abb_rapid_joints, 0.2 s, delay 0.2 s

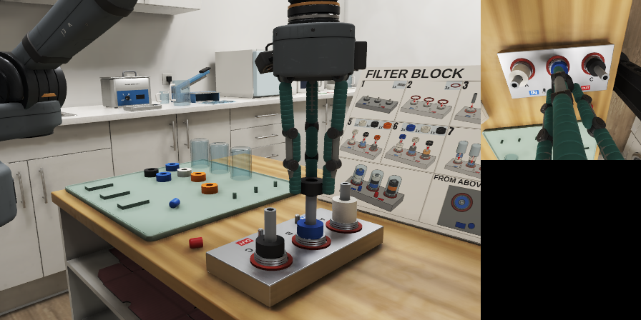R joints -18 77 47 53 -29 96 -38, 452 -357 119, 0 -1 -100, -77 -64 0, 33. Torso joints 720. Base. Camera 40 -687 267, 64 74 -22, 75 -66 -2
MoveAbsJ [-17.6,76.6,46.7,52.9,-29.0,95.7,-37.8], vmax, fine, tool0;
g_MoveTo 33.2;
Set_torso [720.1];
Set_base [0.0,0.0,0.0];

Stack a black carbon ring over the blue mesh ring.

MoveAbsJ [-18.4,77.4,47.5,53.2,-28.4,94.3,-37.2], vmax, fine, tool0;
g_MoveTo 29.3;
